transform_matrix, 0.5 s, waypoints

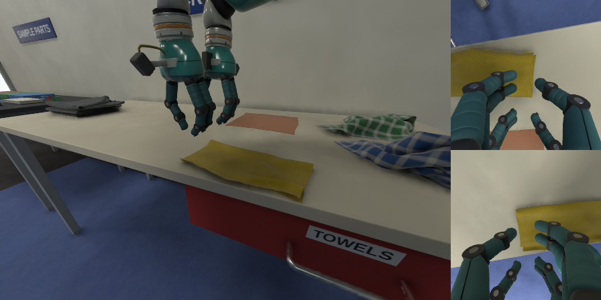R 575 25 885, -8 7 -99, -56 -83 -1, 27, tips 0 -23 146, 12 21 146, -12 22 147. L 504 73 883, 9 -5 -99, 56 83 1, 27, tips 0 22 145, 12 -21 146, -12 -21 146. Base. Head 0 26. Camera 191 -1 975, 90 0 -44, 0 -100 0
right matrix: 0.826 -0.558 -0.081 0.575 -0.554 -0.830 0.068 0.025 -0.105 -0.011 -0.994 0.885; gripper: 0.027; thumb: 0.000 -0.023 0.146; index: 0.012 0.021 0.146; middle: -0.012 0.022 0.147
left matrix: -0.822 0.562 0.089 0.504 0.560 0.827 -0.047 0.073 -0.100 0.011 -0.995 0.883; gripper: 0.027; thumb: 0.000 0.022 0.145; index: 0.012 -0.021 0.146; middle: -0.012 -0.021 0.146
base: 0.000 0.000 0.000
head: 0.000 0.451

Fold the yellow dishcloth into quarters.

right matrix: 0.826 -0.558 -0.081 0.576 -0.554 -0.830 0.068 0.026 -0.105 -0.012 -0.994 0.885; index: 0.012 0.022 0.147; middle: -0.012 0.022 0.146
left matrix: -0.822 0.562 0.087 0.505 0.560 0.827 -0.048 0.074 -0.099 0.010 -0.995 0.883; thumb: 0.000 0.023 0.145; middle: -0.012 -0.022 0.146
base: -0.005 -0.014 0.039
